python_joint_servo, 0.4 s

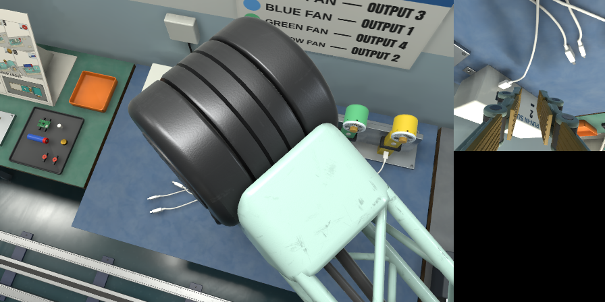R joints 37 67 110 15 -44 -2, 732 -597 90, 46 -56 -69, 76 65 -2, 27. Torso joints 352. Base. Camera 480 -255 1060, 15 -31 -94, -97 -21 -9
arm.servo_j([0.642, 1.172, 1.924, 0.254, -0.764, -0.041])
arm.gripper.move(0.027)
torso.move(0.352)
base.move(0.000, 0.000, 0.000)

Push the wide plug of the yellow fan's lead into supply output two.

arm.servo_j([0.724, 1.179, 1.965, -0.161, -0.803, -0.003])
